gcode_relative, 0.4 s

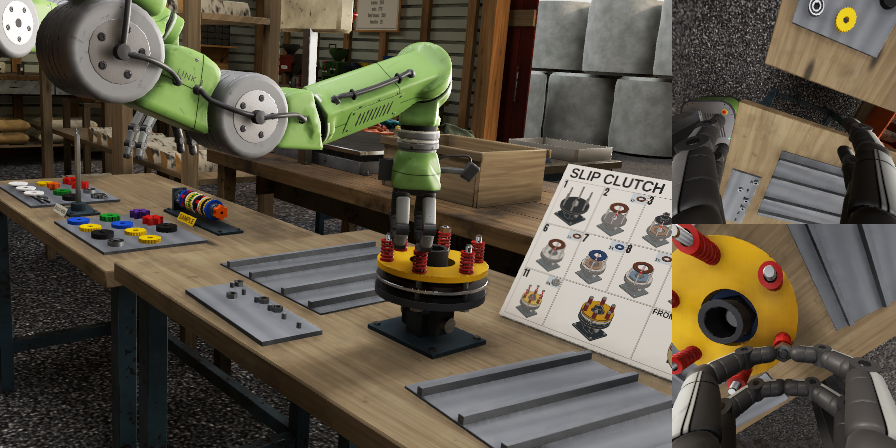R 476 -332 978, -1 0 -100, -84 -55 1, 12, tips 19 -14 130, 18 14 130, -18 6 126, -18 -6 126. L 645 348 1035, 0 0 -100, 100 -3 0, 126, tips 19 74 147, 18 -74 147, -18 -74 146, -18 74 147. Base. Camera -482 -799 1250, 83 52 -22, 54 -84 6

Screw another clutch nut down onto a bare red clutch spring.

T1 G91 G1 X13.6 Y1.3 Z-0.1 A0.2 B-0.2 C-47.8 S0.0
T1 M100 (thumb) 0.0 -6.2 3.6
T1 M100 (index) 0.0 9.7 5.8
T1 M100 (middle) 0.0 8.5 4.9
T1 M100 (ring) 0.0 -8.5 4.9
T2 G91 G1 X0.1 Y0.3 Z-0.2
